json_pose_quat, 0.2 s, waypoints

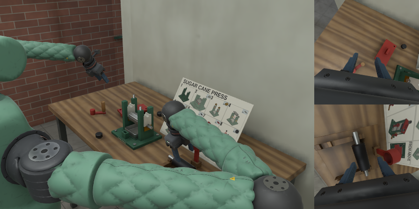R 596 -336 105, 29 -7 -95, 92 -24 30, 63. L 813 329 205, 57 -3 -82, -5 -100 -1, 50. Base. Camera -270 -845 784, 73 54 -42, 60 -80 0
{"right": {"position": [0.596, -0.336, 0.105], "rotation": [0.118, 0.783, 0.603, 0.092], "gripper": 0.063}, "left": {"position": [0.813, 0.329, 0.205], "rotation": [0.005, 0.954, -0.026, 0.300], "gripper": 0.050}, "base": [0.000, 0.000, 0.000]}

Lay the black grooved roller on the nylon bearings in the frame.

{"right": {"position": [0.595, -0.336, 0.099], "rotation": [0.118, 0.783, 0.604, 0.092]}}
